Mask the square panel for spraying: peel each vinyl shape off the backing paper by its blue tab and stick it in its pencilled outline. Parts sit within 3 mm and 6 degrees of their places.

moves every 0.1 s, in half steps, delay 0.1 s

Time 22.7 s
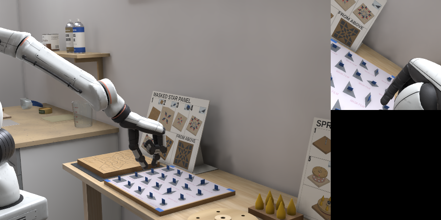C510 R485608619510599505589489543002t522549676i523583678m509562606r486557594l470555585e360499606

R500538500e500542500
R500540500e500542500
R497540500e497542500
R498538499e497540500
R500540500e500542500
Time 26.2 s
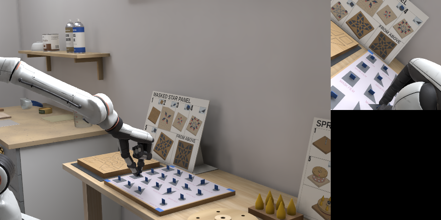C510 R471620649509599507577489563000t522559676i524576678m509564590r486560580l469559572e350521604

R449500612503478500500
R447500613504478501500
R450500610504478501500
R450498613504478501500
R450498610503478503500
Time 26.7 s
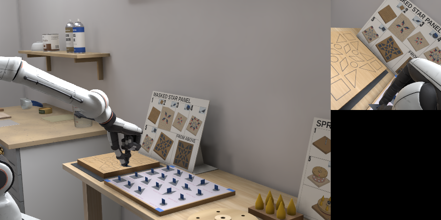C510 R458620680507599508562490578000t522559676i524576678m509564589r485561579l469559572e352520602

R449500612503478503500
R449502612503478500500
R449504612503478500500
R451508609504480501500
R456512597504480501500
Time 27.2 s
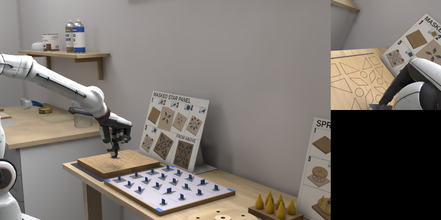C510 R445621710505600509545490589000t522559676i524576678m509564589r485561579l469559572e362520607

R463512579504482501500
R475508557504488501500
R486504535504492501500
R494500513
R499500502
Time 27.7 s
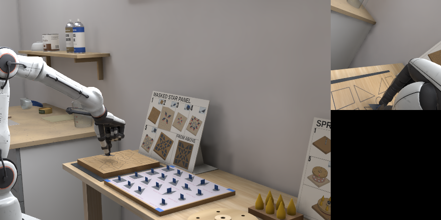C510 R436624729503599510533490594000t522559676i524576678m509564589r485561579l469559572e369521616

hold
hold
hold
hold
R500498497
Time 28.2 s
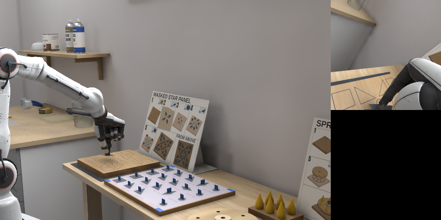C510 R436624730503599511532489594000t522559676i524576678m509564589r485561579l469559572e369521616

hold
R500498497
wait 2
R501508496
R502518494498500499500
R502522494
R500518497
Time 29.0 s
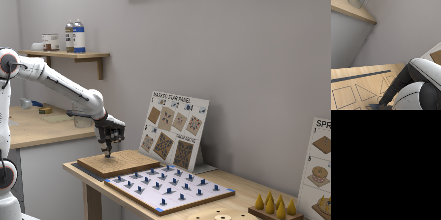C510 R436626729503599510532489594000t522559676i524576678m509564589r485561579l469559572e369521617

R500512497
R500506497
R500504497
R498504499
R498504499t502508497
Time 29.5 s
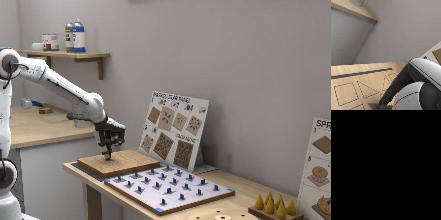C510 R436629729503599510532489594000t522559676i524576678m509564589r485561579l469559572e370521618

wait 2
Rt501504499i500496499
Rt499500500i500501500
Rt500499500
Rt500499500i500501500
Rt500498500i500502500
Rt501497500i500503500
R501498498t500491500i499507500m500499506r500498505l501498505
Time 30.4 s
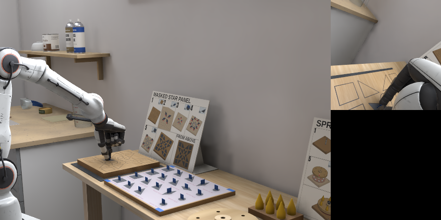C510 R436630729503599510532489594000t521557676i524578678m509564589r485561579l469559572e370521618

R501494498t500489501i499505500
R500490497t500490501i499503500m500499511r500497509l501498508
R500482497500498500500t500495500i499501500m500500506r500499506l501499506
R505470491500488500500t500501500m500501505r500501505l500500504
R514462478500476500500t500503500m500500503r500500503l500500502
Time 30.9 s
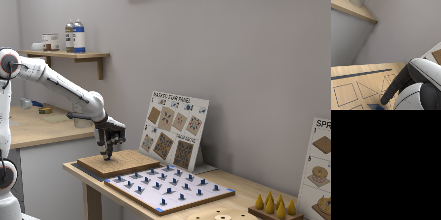C510 R436628728503599510532489594006t522545677i523584678m509562600r486558589l469556581e370521617

R530464452500474500500m500500503r500500503l501500502
R547472427500476500500m500500503r500499502
R561484407502476501500r500499502l501499502
R566496399500476503500m499499502
R569500396497474503500
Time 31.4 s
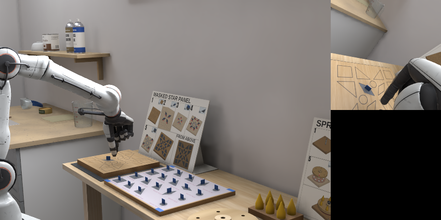C510 R448620711501599512508488599004t522548677i522584678m509563604r486557593l470556584e371521614

R569500396497470503500
R569502393499466502500
R567502397497464500500
R567502397496460502500
R569502396495460503500
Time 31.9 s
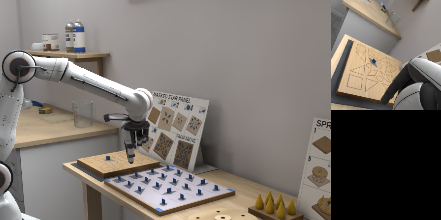C510 R465620684498599512478488597003t522548677i522584678m508562605r486557594l470555585e385524614

R569502396497468503500
R567502394497476503500
R567502394
R565504397496496502500
R566512396
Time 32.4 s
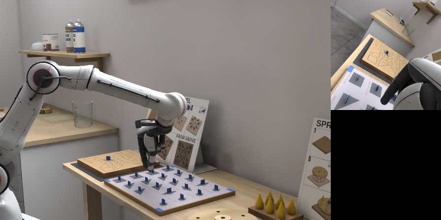C510 R484620655494599511457487589003t522548677i522584678m508562605r486557594l470555585e405532611

R563520399
R557524409
R547524424
R532520448
R518512470
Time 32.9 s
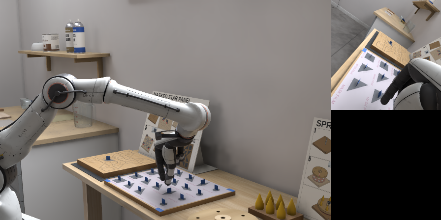C510 R498626632493599511457487589003t522548677i522584678m508562605r486557594l470555585e420543603

R507504485
hold
hold
hold
R497500500
Rt500503500i500498500
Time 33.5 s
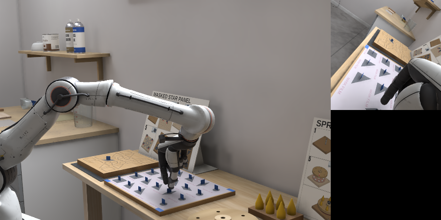C510 R500627629493599510457488589003t522548677i522584678m508562605r486557594l470555585e422545602

R499510502t499505500i500496500
R500518500500500497500i500496500
R500520500t500504500i501496500
R497512500t500504500i500496500
R497506500t500504500i500496500
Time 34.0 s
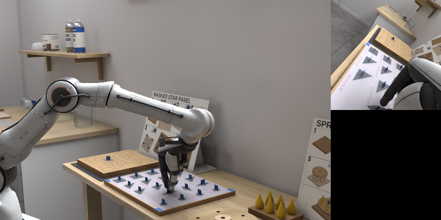C510 R501630629495599510457489589000t521553677i523580678m508562605r486557594l470555585e423546602

Rt500504500i500495500
Rt500501499i500499499
Rt501504498i501496498m501500498r500500498l500501498
Rt501508497i501493497m501500495r500500496l501500496
Rt501509497i501492497r500500496l501501496
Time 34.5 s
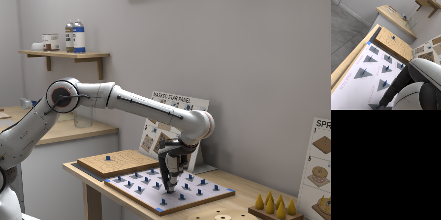C510 R501631629495599510457489589000t521557676i523576678m509562605r486557593l470555584e423546602

Rm500500495r500500496l501501496
R497494500m500500495r500500496l501501496
R497488500r500501496
R497480503500502500500m500500496r500501496l500501497
R490468515500508500500m500500496r500501496l500501497
